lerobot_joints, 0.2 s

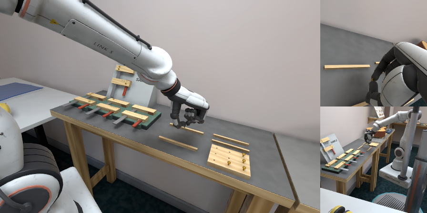R joints 2 -15 133 -37 28 33, 544 -43 70, 9 -4 -99, 94 -32 10, 0, tips 25 55 154, 26 79 157, 9 63 89, -15 61 80, -31 59 73. Torso joints 388. Base. Camera 95 -330 392, 65 63 -42, 72 -69 6
{"j1.pos": 1.8, "j2.pos": -15.2, "j3.pos": 132.5, "j4.pos": -37.1, "j5.pos": 28.1, "j6.pos": 33.0, "grip.pos": 0, "thumb_x.pos": 24.6, "thumb_y.pos": 54.8, "thumb_z.pos": 153.7, "index_x.pos": 25.9, "index_y.pos": 79.2, "index_z.pos": 156.7, "middle_x.pos": 9.2, "middle_y.pos": 63.4, "middle_z.pos": 89.4, "ring_x.pos": -14.8, "ring_y.pos": 61.1, "ring_z.pos": 79.9, "little_x.pos": -31.2, "little_y.pos": 59.4, "little_z.pos": 72.7, "t1.pos": 387.8, "forward.pos": 0.0, "left.pos": 0.0, "turn_left.pos": 0.0}

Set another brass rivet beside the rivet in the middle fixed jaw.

{"j1.pos": -6.7, "j2.pos": -15.9, "j3.pos": 133.1, "j4.pos": -45.2, "j5.pos": 33.1, "j6.pos": 44.1, "grip.pos": 0, "thumb_x.pos": 25.6, "thumb_y.pos": 62.3, "thumb_z.pos": 150.0, "index_x.pos": 27.1, "index_y.pos": 71.3, "index_z.pos": 152.8, "middle_x.pos": 9.2, "middle_y.pos": 63.5, "middle_z.pos": 89.4, "ring_x.pos": -15.1, "ring_y.pos": 61.5, "ring_z.pos": 79.3, "little_x.pos": -31.2, "little_y.pos": 59.3, "little_z.pos": 71.7, "t1.pos": 387.8, "forward.pos": 0.0, "left.pos": 0.0, "turn_left.pos": 0.0}
